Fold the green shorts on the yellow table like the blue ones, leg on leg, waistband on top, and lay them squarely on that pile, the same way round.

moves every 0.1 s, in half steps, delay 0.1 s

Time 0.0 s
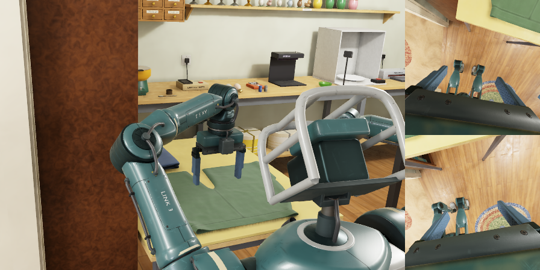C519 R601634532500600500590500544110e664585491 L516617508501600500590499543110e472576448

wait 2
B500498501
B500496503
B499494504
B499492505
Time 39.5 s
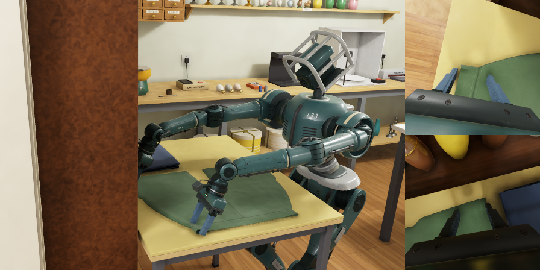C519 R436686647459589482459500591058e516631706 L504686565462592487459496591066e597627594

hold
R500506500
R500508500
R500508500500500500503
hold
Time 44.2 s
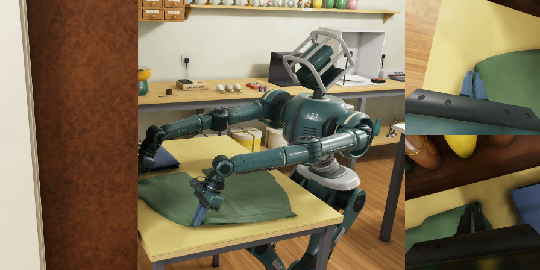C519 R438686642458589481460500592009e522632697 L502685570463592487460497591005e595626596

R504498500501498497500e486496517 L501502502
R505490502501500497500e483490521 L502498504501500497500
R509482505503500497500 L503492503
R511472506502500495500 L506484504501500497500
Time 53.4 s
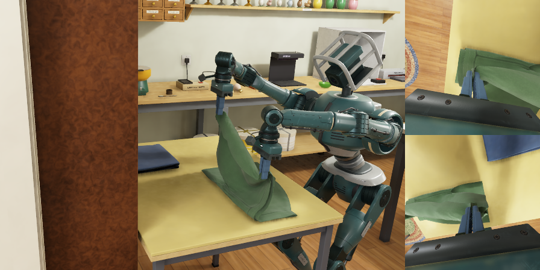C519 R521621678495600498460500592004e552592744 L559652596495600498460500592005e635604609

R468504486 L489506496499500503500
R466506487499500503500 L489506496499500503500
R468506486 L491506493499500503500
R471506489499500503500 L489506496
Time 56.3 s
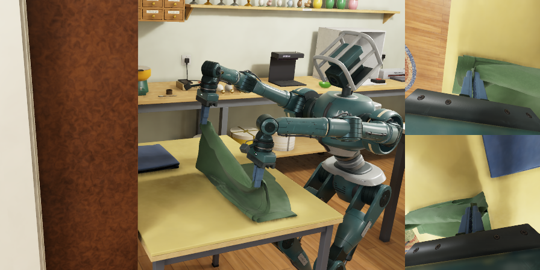C519 R506630672490599495460500592004e552597734 L553658593490599496460500592005e631609612

R490494498498500505500 L478492490494500511500
R490492498496500506500 L475490487493500514500
R489492496496500506500 L473490488493500514500
R489492496496500506500 L473490488493500514500
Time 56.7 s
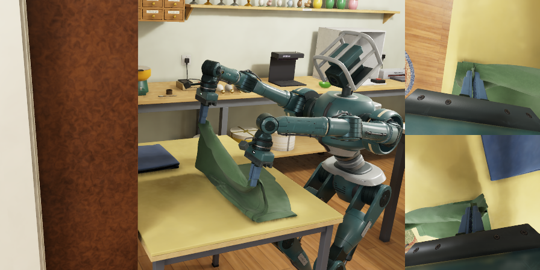C519 R505629671487599494460500592004e552597734 L548657592482598492460500592005e631609612

R489492496498500505500 L470488487493500514500
R489494496499500507500 L470490487493500514500
R489494494497500508500 L473490488493500514500
R489494496496500506500 L475490487493500514500
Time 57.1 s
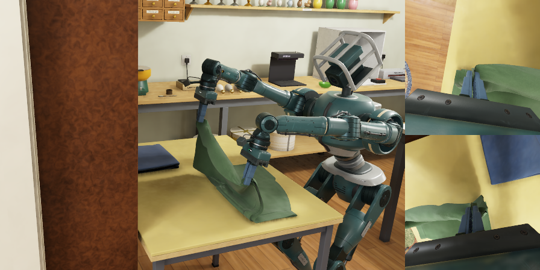C519 R502627670483598492460500592004e552596734 L542655589473595488460500592005e630609613

R492494497498500505500 L476490489495500513500
R495494498 L481494491496500511500
R497496497499500503500 L487496495497500508500
R497498499
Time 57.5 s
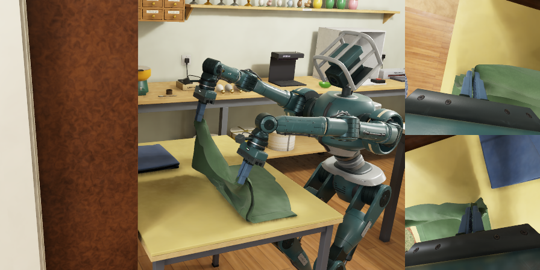C519 R501626669479597491460500592004e552596734 L537653587464592484460500592005e630609613

L497498499
hold
hold
hold
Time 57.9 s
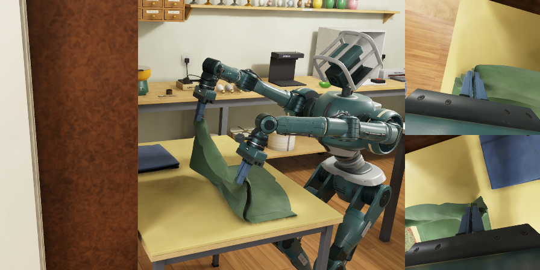C519 R500626669478597490460500592004e552596734 L536652586462591484460500592005e630609613

hold
hold
hold
hold
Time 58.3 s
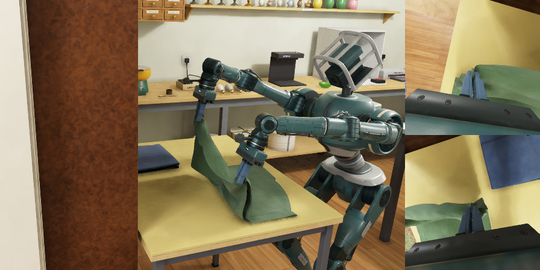C519 R500626669478597490460500592004e552596734 L536653586462591484460500592005e630609613

hold
hold
hold
hold
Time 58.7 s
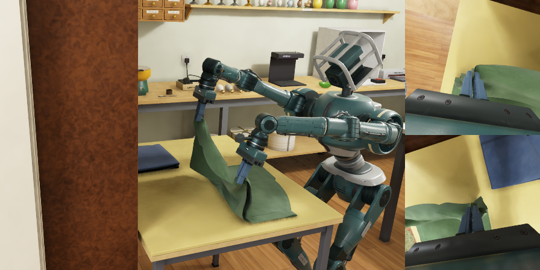C519 R500626669478597490460500592004e552596734 L536653586462591484460500592005e630609613

hold
hold
hold
R503500501 L503500501
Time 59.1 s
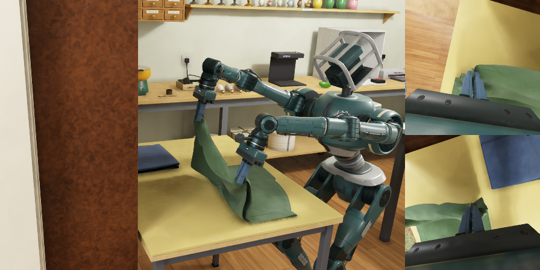C519 R500626669478597490460500592004e552596734 L536652586462591484460500592005e630609613

R503502501 L503502501501500497500
R505504502501500497500 L504504500
R508506503503500497500 L505506502500500496500
R513508505502500495500 L510508502502500495500
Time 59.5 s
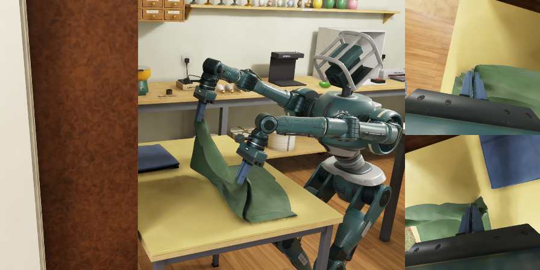C519 R501626670479597490460500592004e552596735 L537653587463592484460500592005e630610613

R514510507502500495500 L511510506502500495500
R517512508503500492500 L513512505504500494500
R519514509505500491500 L515514504503500492500
R522516510505500491500 L518516505504500489500
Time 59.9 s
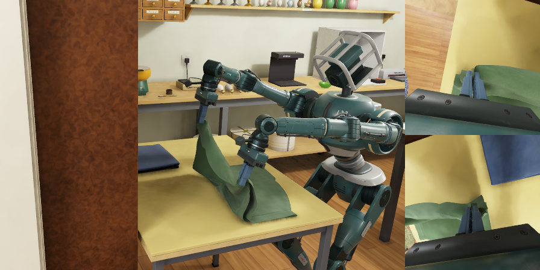C519 R504629671483598492460500591004e551597736 L539655588467593486460500592005e630610613

R524520511504500489500 L520518506504500489500
R528524514505500487500 L521518508504500489500
R531528515505500487500 L523520507505498487500
R532532514507500486500 L522520510507500486500
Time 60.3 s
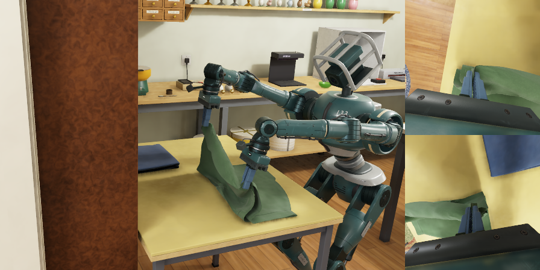C519 R509633673490599495460500592004e550599739 L543659589474596489460500592005e631611612

R532532514507500486500 L523520512507500486500
R532532514507500486500 L524518509505500487500
R532534514506500484500 L524518509505500487500
R532536514506500484500 L524516509505500487500
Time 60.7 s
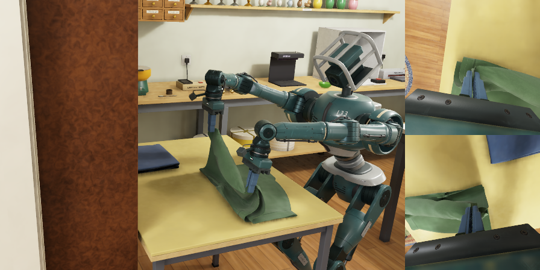C519 R516640676500600500460500592004e548602742 L548663591483598493460500592005e630612612

R532536514507500486500 L524516509504500485500
R535536515507500486500 L524516509506500484500
R535536515506500484500e495512513 L522518510507500486500
R535536515506500484500 L524516509505500487500
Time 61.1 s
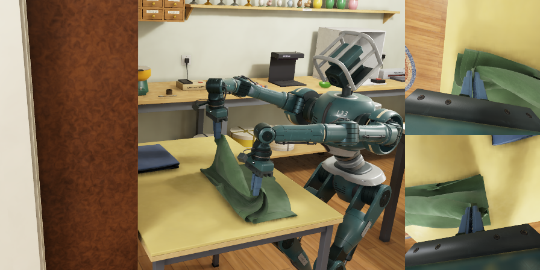C519 R523647679510599505460500592004e546606745 L553666593494600497460500592005e629614613

R535534515507500486500 L524514509505500487500
R536534517505500487500 L524514509505500487500
R536534517505500487500 L522514510505500487500
R538534516507500486500 L524512509505500487500
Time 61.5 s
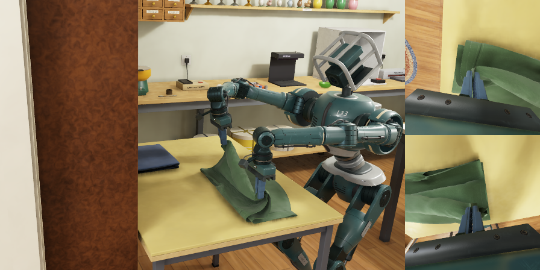C519 R530655682521597509460500592004e545609748 L558670595503600501460500592005e629616613

R538532516507500486500 L521512508505500487500
R538530516507500486500 L523512507505500487500
R536528517504500485500 L521512508505500487500
R538528516505500487500 L521510508506500489500
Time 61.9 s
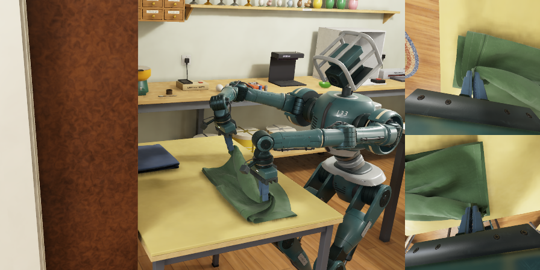C519 R538662686530594513460500592004e544613751 L562672597513599505460500592005e628617613

R538526516505500487500 L521510508506500489500
R536524517506500489500 L523510507506500489500
R536522517506500489500 L521510508503500488500
R536522517506500489500 L519508509504500489500
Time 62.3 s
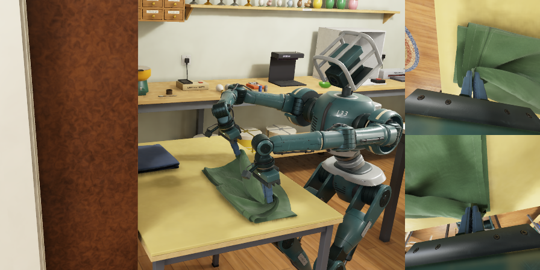C519 R546668689539591517460500592004e543617753 L567675598521597509460500592005e628619613

R536520517504500489500e499508513 L518506507504500489500
R534518518504500489500e499506513 L518506505504498489500
R532516514505500491500 L518506505502500490500
R528514514503500492500 L516506506503500492500
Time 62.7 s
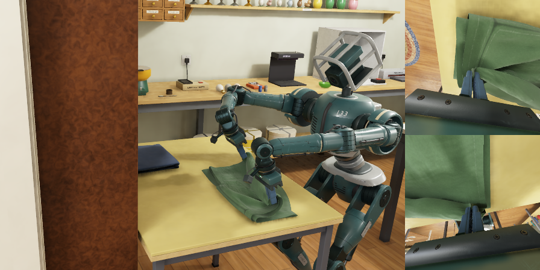C519 R553672693546587520460500592004e543619756 L571676600528595513460500592005e628621613

R525512513503500492500 L515506504503500492500
R523510512503500492500 L511504504502500495500
R519508509 L508504503502500495500
R514506507503500497500 L510502502
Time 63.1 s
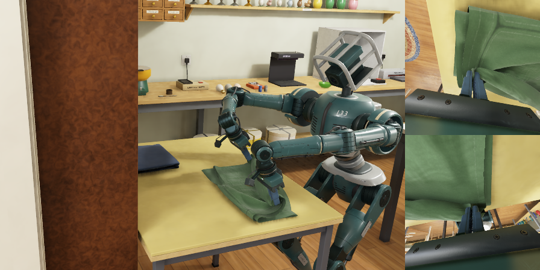C519 R559675696550584522460500592004e543621758 L573677601533593514460500592005e628622613

R511506506 L507502501500500496500
R509504505501498497500 L504500500
R506502504 L503500501501500497500
R503500501501500497500
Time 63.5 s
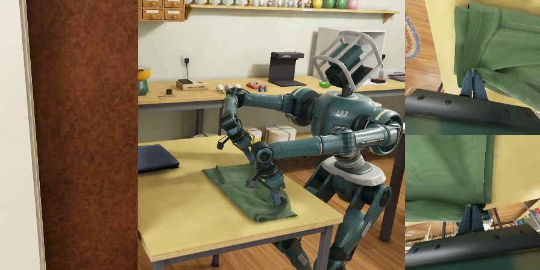C519 R562676697552582523460500592004e543622759 L575678602536592515460500592005e628622613

hold
R500500500500500500500
hold
hold
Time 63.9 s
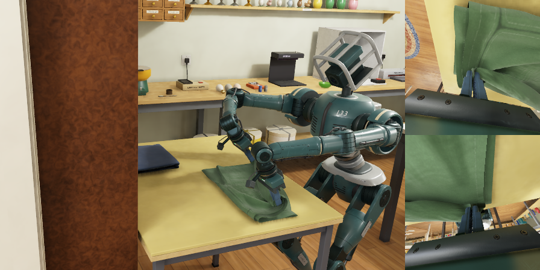C519 R562676697553582523460500592004e543622759 L575678602536592516460500592005e628622613

R496498500 L497500499498500501500
R493494499499500503500 L497498497499500503500
R489490496498500505500 L494494496498500505500
R487484495497500508500 L491492495496500506500
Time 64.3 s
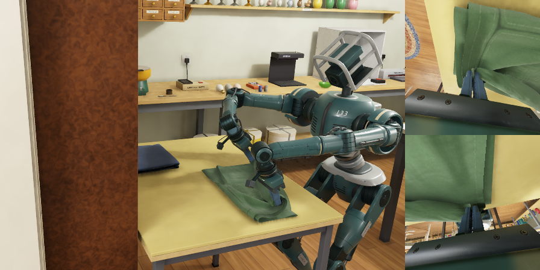C519 R561676697552582522460500592004e543622759 L575678602535592516460500592005e628622613

R481480491496500511500 L487488495495500509500
R476476489494500511500 L484486494494500511500
R472472486493500514500 L481484491495500513500
R469468485494498516500 L476484491493500514500
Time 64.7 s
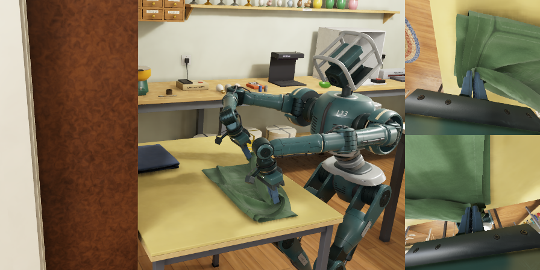C519 R557672695546587520460500592004e543619759 L572675601529595513460500592005e629620612

R462462484494498520500e504470494 L473480488492500517500
R457458482492500521500e505466498 L471478489491500519500
R455454478489500524500 L470476487492500521500
R453452477489500524500 L468474486490502522500
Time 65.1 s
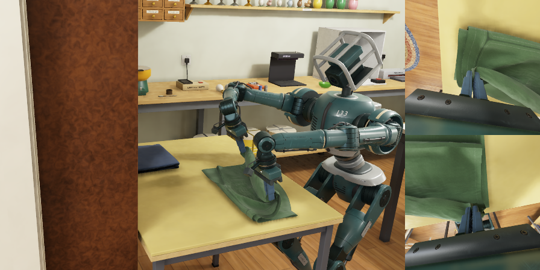C519 R550664691534593515460500592004e544614758 L567671598518598508460500591005e630617611

R451452478490500526500 L465474485490500522500
R449452479490500526500 L465474485489500524500e512474493
R451454478487500525500 L466476487489500524500
R451454478487500525500 L468476486490500522500
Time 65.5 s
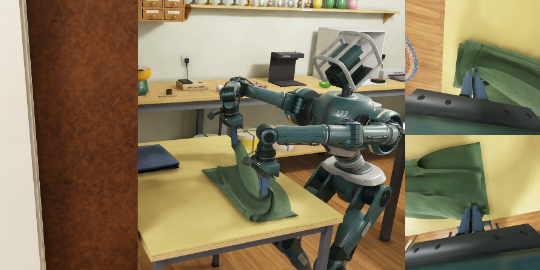C519 R539654687516598507460500592004e545608756 L559666595501600501460500592005e633612609

R452454480488500527500 L467478484490500522500
R452456480489500529500 L467478484491500524500
R454458479489500529500e509474500 L469480485489500524500
R454460481489500529500 L469482485489500524500
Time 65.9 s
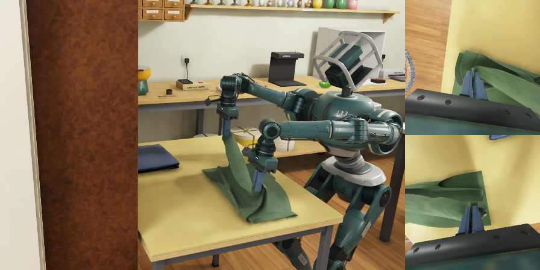C519 R529644682496600498460500592004e546603756 L552661592485599493460500592005e635609608

R454462481487500530500 L469484485488500523500
R454464481487500530500 L468484486490502522500
R453466483487500530500 L469486485491500524500
R455468482487500530500 L469486483489500524500
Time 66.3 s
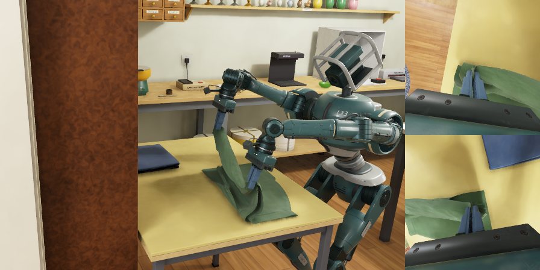C519 R519636678475596489460500591004e548599756 L546658589468594486460500592005e638608606

R455470482487500530500 L469488483489500524500
R455472482487500530500 L469490485489500524500
R455476482487500530500 L469494485491500524500
R456478484486500528500 L469494485490500522500
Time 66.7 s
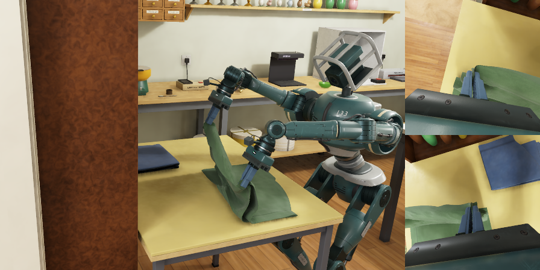C519 R510629674455587480459500591004e548598757 L539655586452585479460500592005e641608603

R454480485488500527500 L469496483490500522500
R454484485489500524500 L469498483490500522500
R455488482491500524500 L469502483489500520500
R455492482490502522500 L469502485491500519500
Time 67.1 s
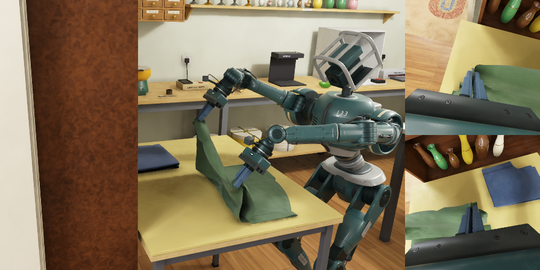C519 R500625670440575473459500591004e548599758 L533654583439575474460500592005e641610603

R455494482490500522500 L469504485491500519500
R456494484492500521500 L469504483491500519500
R457496486491500519500 L469506485492500517500
R461498484493500518500e499504492 L472506486492500517500
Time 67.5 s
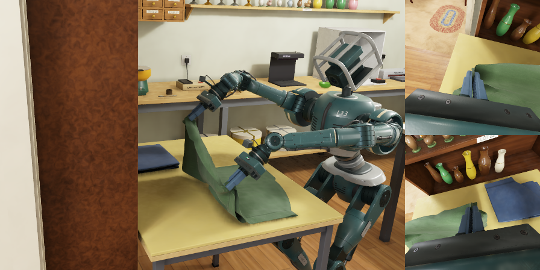C519 R491624667429563468459500591004e547601757 L526655580429564469460500592005e639613603

R464498487492502517500 L475504487494500516500
R469498489493502514500 L479504487495500513500
R473500492495500513500 L482504488494498511500
R477500493496500511500 L483506492495498509500
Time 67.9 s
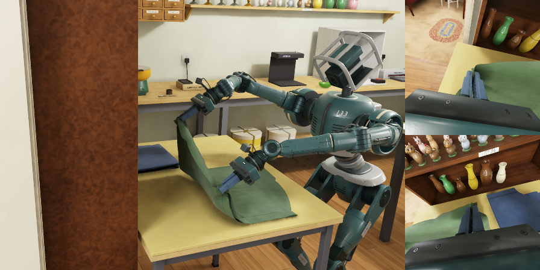C519 R483624664422552465460500591004e547603755 L520656577423554467460500592005e637616604

R480500494497500508500 L487504495497500508500
R485498496497500508500 L491500493496500506500
R488498498 L493500494
R492500501499502503500 L495502498499500503500
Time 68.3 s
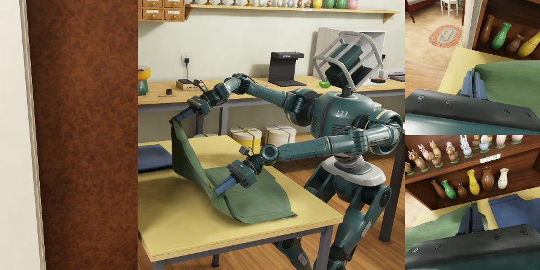C519 R479624662419546463459500591004e546604754 L517657576420548465460500592005e635619605

R496500502499502503500 L497502499
hold
hold
hold
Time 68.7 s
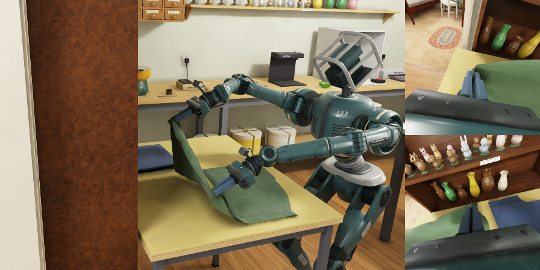C519 R478624662418544463459500591004e546605754 L517657575419547465460500592005e635619606

hold
hold
hold
hold
hold
